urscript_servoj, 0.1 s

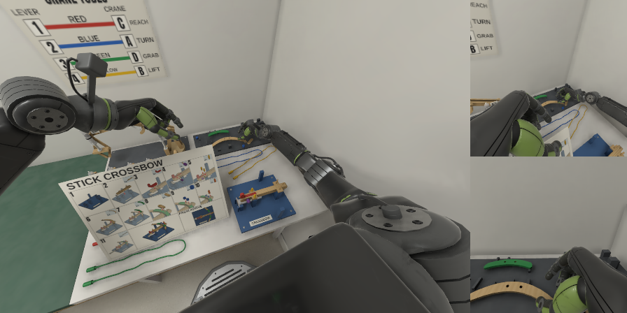R joints 40 34 -32 54 66 -26 23, 689 -327 51, 37 52 -77, 90 -40 16, 18, tips 15 24 124, 15 69 126, 6 44 74, -10 40 66, -21 39 59. L joints 77 35 -57 112 78 -65 68, 450 -26 364, -23 -62 -75, -94 34 1, 19, tips 15 -23 124, 15 -71 126, 6 -43 74, -10 -40 66, -21 -39 60. Torso joints 460. Base. Head -24 49. Camera 95 -33 626, 60 -27 -75, -41 -91 0
servoj([0.7058, 0.5973, -0.5631, 0.9384, 1.1437, -0.4564, 0.3952]) # right
rq_move(208) # right
set_thumb([0.015, 0.024, 0.124]) # right
set_index([0.015, 0.069, 0.126]) # right
set_middle([0.006, 0.044, 0.074]) # right
set_ring([-0.010, 0.040, 0.066]) # right
set_little([-0.021, 0.039, 0.059]) # right
servoj([1.3394, 0.6092, -0.9920, 1.9566, 1.3644, -1.1402, 1.1902]) # left
rq_move(204) # left
set_thumb([0.015, -0.023, 0.124]) # left
set_index([0.015, -0.071, 0.126]) # left
set_middle([0.006, -0.043, 0.074]) # left
set_ring([-0.010, -0.040, 0.066]) # left
set_little([-0.021, -0.039, 0.060]) # left
set_torso([0.460])
set_base([0.000, 0.000, 0.0000])
set_head([-0.4210, 0.8502])

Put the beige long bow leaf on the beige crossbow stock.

servoj([0.7298, 0.5628, -0.5712, 0.8834, 1.1549, -0.4579, 0.3725]) # right
rq_move(212) # right
set_thumb([0.015, 0.025, 0.124]) # right
set_index([0.014, 0.068, 0.126]) # right
set_ring([-0.010, 0.040, 0.065]) # right
set_little([-0.021, 0.039, 0.060]) # right
set_thumb([0.016, -0.023, 0.124]) # left
set_middle([0.006, -0.044, 0.075]) # left
set_little([-0.022, -0.039, 0.059]) # left
set_base([0.000, 0.000, 0.0001])
